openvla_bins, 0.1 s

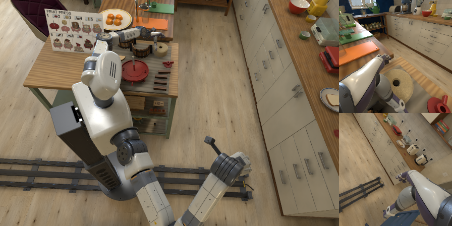R 231 207 758, -8 51 86, 87 -38 31, 96, tips 15 -12 123, 21 106 124, 4 106 125, -13 107 122, -28 104 102. L -69 -556 1580, 46 61 65, -37 79 -49, 96, tips 15 36 108, 21 -129 108, 4 -129 109, -13 -130 105, -30 -124 84. Base. Camera 2023, 8 -51 -86

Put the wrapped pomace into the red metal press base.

128 128 128 128 128 128 255 128 128 128 128 128 128 128 128 128 128 128 128 128 128 128 128 130 132 127 128 128 255 128 128 128 128 128 128 128 128 128 128 128 128 128 128 128 128 128 128
